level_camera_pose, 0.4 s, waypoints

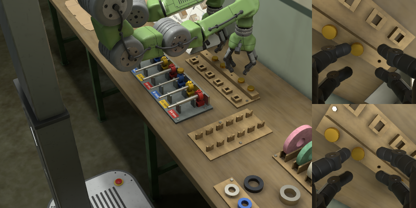R 270 903 1247, -1 100 -1, -94 -1 35, 33, tips 19 -25 147, 18 24 146, -18 24 147, -18 -24 147. L 186 903 1402, -1 100 0, -89 -1 46, 34, tips 18 25 146, 18 -25 146, -18 -24 146, -18 24 146. Base. Camera 1001, -3 65 76, 100 4 0
R568726562499600499406499535033t500500500i500500500m500500500r500500500 L546726601499600500411499546034t500500500i500500500m500500500r500500500 B500500500

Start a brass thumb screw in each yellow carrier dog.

R571732562499600499402500520033 L550733600500600500402500520033t500499500r500500499
